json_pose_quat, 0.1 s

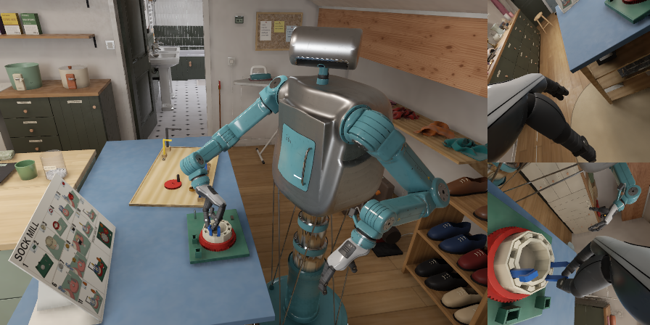R 451 14 108, 34 33 -88, -66 75 3, 0, tips 16 36 124, 16 56 125, 7 45 63. L 192 365 90, -14 -3 -99, -99 -5 14, 96, tips 15 12 123, 21 -106 124, 4 -106 125. Base. Camera 725 846 794, -38 -81 -45, -91 42 1
{"right": {"position": [0.451, 0.014, 0.108], "rotation": [0.223, -0.341, 0.908, 0.098], "gripper": 0.000, "thumb": [0.016, 0.036, 0.124], "index": [0.016, 0.056, 0.125], "middle": [0.007, 0.045, 0.063]}, "left": {"position": [0.192, 0.365, 0.090], "rotation": [0.061, 0.722, -0.688, -0.040], "gripper": 0.096, "thumb": [0.015, 0.012, 0.123], "index": [0.021, -0.106, 0.124], "middle": [0.004, -0.106, 0.125]}, "base": [0.000, 0.000, 0.000]}

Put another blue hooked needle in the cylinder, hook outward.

{"right": {"position": [0.451, 0.014, 0.105], "thumb": [0.018, 0.049, 0.120], "index": [0.018, 0.044, 0.121], "middle": [0.007, 0.045, 0.062]}}
